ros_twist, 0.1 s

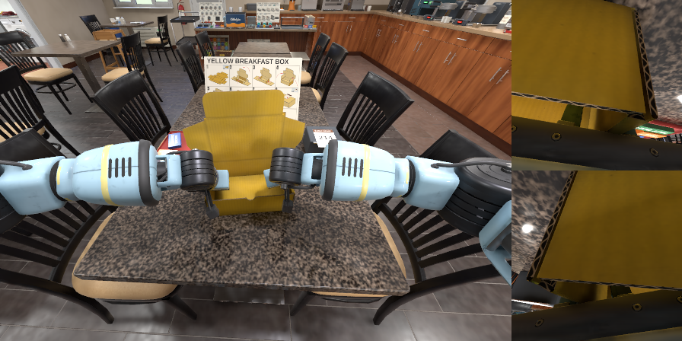R 631 -96 790, 59 -15 -80, -11 96 -26, 26. L 603 133 785, 53 6 -84, -8 100 2, 28. Base. Head 0 44. Camera 222 1 1222, 72 0 -69, 0 -100 0

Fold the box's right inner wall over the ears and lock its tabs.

right_twist: {linear: {x: 0.000, y: 0.001, z: -0.035}, angular: {x: 0.00, y: 0.00, z: 0.00}}
right_gripper: {position: 0.025}
left_twist: {linear: {x: 0.000, y: 0.000, z: 0.000}, angular: {x: 0.00, y: 0.00, z: 0.00}}
left_gripper: {position: 0.028}
cmd_vel: {linear: {x: 0.000, y: 0.000}, angular: {z: 0.00}}
head: {pan: 0.00, tilt: 0.00}
